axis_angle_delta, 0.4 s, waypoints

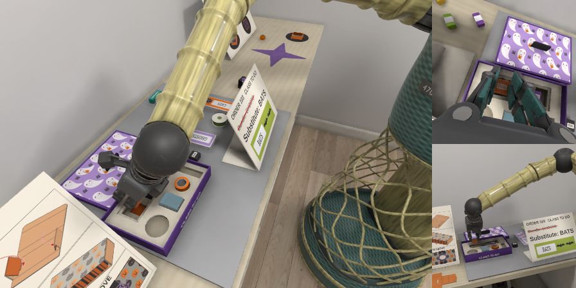R 927 105 87, 47 -26 -84, -49 -87 -1, 27. Base. Camera 760 438 561, -7 -70 -71, -99 12 -2

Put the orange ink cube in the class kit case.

position: 0.0 -0.1 -0.6; gripper: 0.0
base: 0.0 0.0 0.0
